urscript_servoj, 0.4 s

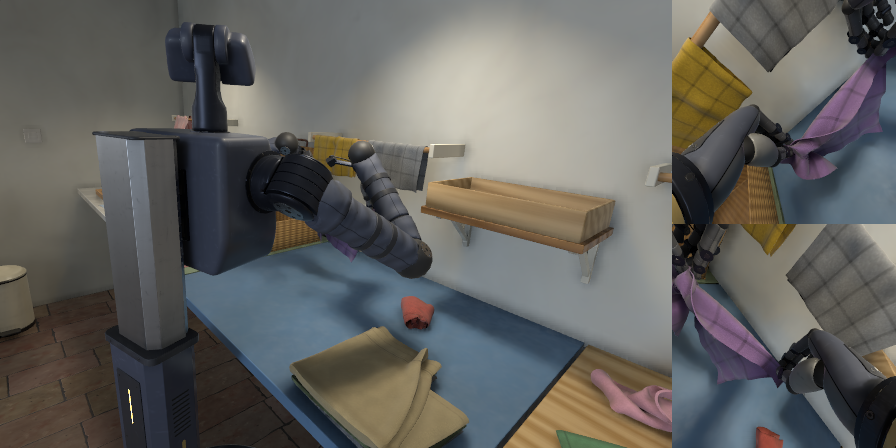R joints 50 30 -32 125 31 -106 38, 530 -155 293, 17 -3 -99, 98 14 16, 0, tips 17 46 121, 17 59 126, 4 55 125, -13 50 122, -28 52 109. L joints 74 32 -63 113 47 -82 46, 561 52 298, 18 -2 -98, -90 41 -17, 0, tips 13 -40 125, 22 -51 126, 3 -51 126, -13 -47 121, -27 -48 110. Torso joints 726. Base. Camera -486 -649 556, 82 50 -27, 53 -84 5
servoj([0.8710, 0.5213, -0.5550, 2.1756, 0.5456, -1.8552, 0.6566]) # right
rq_move(255) # right
set_thumb([0.017, 0.046, 0.121]) # right
set_index([0.017, 0.059, 0.126]) # right
set_middle([0.004, 0.055, 0.125]) # right
set_ring([-0.013, 0.050, 0.122]) # right
set_little([-0.028, 0.052, 0.109]) # right
servoj([1.2972, 0.5665, -1.0926, 1.9688, 0.8278, -1.4398, 0.8025]) # left
rq_move(255) # left
set_thumb([0.013, -0.040, 0.125]) # left
set_index([0.022, -0.051, 0.126]) # left
set_middle([0.003, -0.051, 0.126]) # left
set_ring([-0.013, -0.047, 0.121]) # left
set_little([-0.027, -0.048, 0.110]) # left
set_torso([0.726])
set_base([0.000, 0.000, 0.0000])

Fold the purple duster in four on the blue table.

servoj([0.8360, 0.5395, -0.5724, 2.1438, 0.4872, -1.7546, 0.6313]) # right
set_thumb([0.019, 0.068, 0.109]) # right
set_index([0.020, 0.039, 0.117]) # right
set_middle([0.004, 0.046, 0.120]) # right
set_little([-0.027, 0.052, 0.109]) # right
servoj([1.2558, 0.5662, -1.1168, 1.9459, 0.7341, -1.3642, 0.7968]) # left
set_thumb([0.020, -0.077, 0.106]) # left
set_index([0.019, -0.030, 0.116]) # left
set_middle([0.005, -0.041, 0.120]) # left
set_base([0.000, 0.000, -0.0004])
